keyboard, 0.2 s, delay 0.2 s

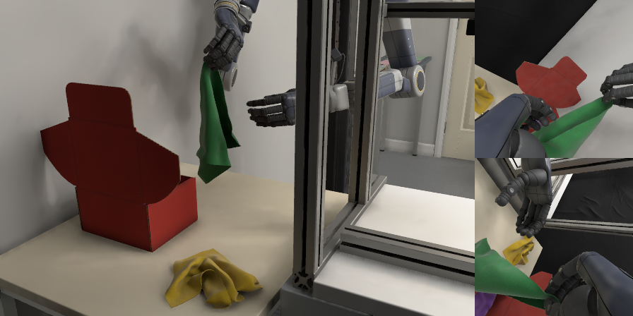R -67 176 1154, -61 70 -37, 63 14 -76, 1, tips 15 42 122, 21 56 124, 4 59 124, -12 55 122, -28 57 109. L 50 271 1148, -86 14 49, 50 -1 87, 70, tips 15 -4 124, 21 -89 125, 4 -89 125, -13 -90 122, -28 -91 108. Base. Camera 549, -1 34 94, 100 3 0

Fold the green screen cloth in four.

R> x1
